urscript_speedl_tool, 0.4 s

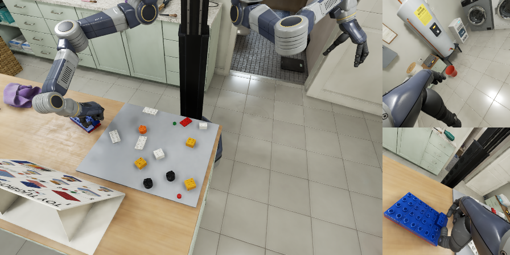R -393 675 599, -1 100 2, 57 -1 82, 15, tips 17 26 107, 17 66 108, 6 44 65, -10 42 58, -22 41 52. L 603 441 747, 0 100 0, -76 1 65, 96, tips 15 12 123, 21 -106 124, 4 -106 125, -13 -107 122, -28 -104 102. Base. Camera 702, 2 76 65, 100 -2 0

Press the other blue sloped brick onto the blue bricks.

speedl(in_tool([0.005, -0.001, 0.012, 0.00, 0.00, 0.00]), a=5) # right
rq_move(255) # right
set_thumb([0.000, 0.000, 0.000]) # right
set_index([0.000, 0.000, 0.000]) # right
set_middle([0.000, 0.000, 0.000]) # right
set_ring([0.000, 0.000, 0.000]) # right
set_little([0.000, 0.000, 0.000]) # right
speedl(in_tool([0.000, 0.000, 0.000, 0.00, 0.00, 0.00]), a=5) # left
rq_move(0) # left
set_thumb([0.000, 0.000, 0.000]) # left
set_index([0.000, 0.000, 0.000]) # left
set_middle([0.000, 0.000, 0.000]) # left
set_ring([0.000, 0.000, 0.000]) # left
set_little([0.000, 0.000, 0.000]) # left
set_base([0.000, 0.000, 0.000])
